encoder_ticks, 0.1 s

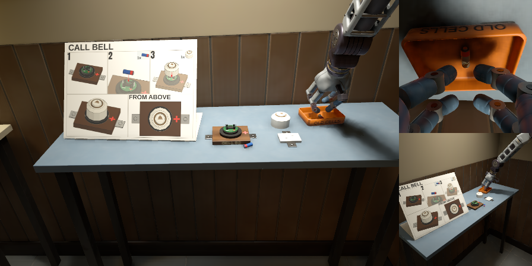R joints 2 52 87 5 15 -101, 988 -16 50, 43 1 -90, -8 100 -3, 16, tips 18 -16 146, 18 16 147, -18 16 146, -18 -16 146. Torso joints 478. Camera 121 320 456, 86 6 -50, 4 -100 -5
2067,2642,3041,2103,2222,902,16,18,-16,146,18,16,147,-18,16,146,-18,-16,146,478

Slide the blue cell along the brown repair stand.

2066,2629,3041,2098,2235,906,16,18,-16,147,18,17,147,-18,16,146,-18,-16,146,478
